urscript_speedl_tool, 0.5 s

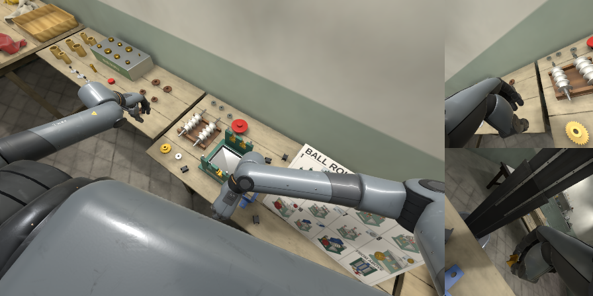R -3 663 139, -28 95 14, -45 0 -89, 11, tips 17 32 123, 25 61 125, 6 59 124, -14 43 57. L -319 578 483, -1 100 0, -21 0 -98, 27, tips 17 -25 124, 26 -69 125, 6 -68 124, -13 -41 66. Base. Head 22 60. Camera 1547, 0 87 50, 100 0 0

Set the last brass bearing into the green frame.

speedl(in_tool([-0.166, -0.112, -0.053, 0.07, 0.00, 0.22]), a=5) # right
rq_move(255) # right
set_thumb([0.000, 0.002, 0.000]) # right
set_index([0.000, 0.000, 0.000]) # right
set_middle([0.000, 0.000, 0.000]) # right
set_ring([0.000, 0.000, 0.000]) # right
speedl(in_tool([0.000, 0.000, 0.000, 0.00, 0.00, 0.00]), a=5) # left
rq_move(182) # left
set_thumb([0.000, 0.000, 0.000]) # left
set_index([0.000, 0.000, 0.000]) # left
set_middle([0.000, 0.000, 0.000]) # left
set_ring([0.000, 0.000, 0.000]) # left
set_base([0.000, 0.000, 0.000])
set_head([0.00, 0.00])
